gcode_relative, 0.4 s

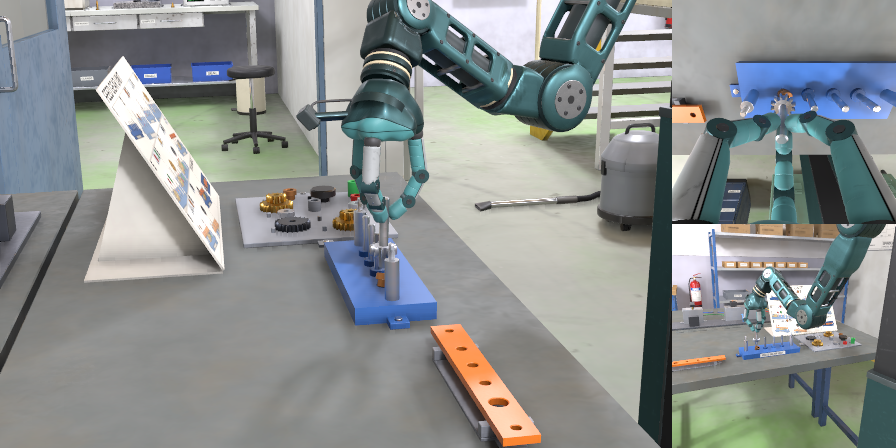R 530 51 121, -1 0 -100, -72 -69 1, 7, tips 0 -13 151, 9 5 150, -10 6 151. Camera 1050 1047 429, -40 -87 -28, -91 42 -2

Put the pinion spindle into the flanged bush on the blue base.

G91 G1 X0.6 Y-0.4 Z-24.4 A1.0 B-0.3 C-0.4 S0.0
